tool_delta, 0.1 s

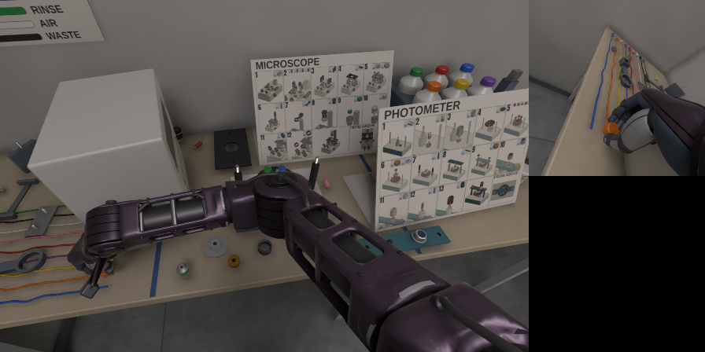R -330 511 202, -1 100 0, -98 -1 19, 14, tips 13 25 104, 20 52 105, 5 51 106, -8 35 48, -18 35 43. Base. Head -12 48. Camera 564, 0 74 67, 100 0 0

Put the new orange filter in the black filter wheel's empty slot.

R493479488500500500486t500510497i499496498m500494497r500501499l500500499 B500500500
